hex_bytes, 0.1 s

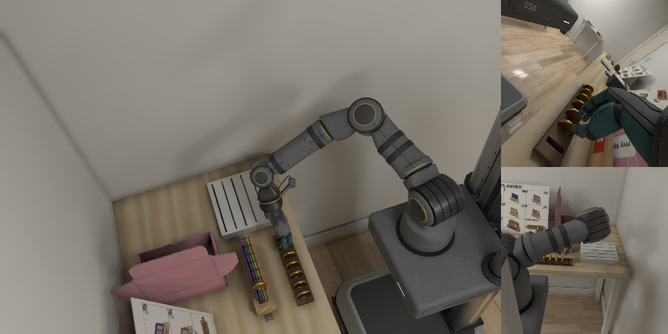R -57 1330 666, 2 100 -6, 28 -7 -96, 15, tips 13 26 105, 17 53 105, 3 53 105. Base. Camera 2195, -10 82 57, 99 12 0

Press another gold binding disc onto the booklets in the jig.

8017FF84A800800800D4E8008188068007EA8027FE7EB800800800800
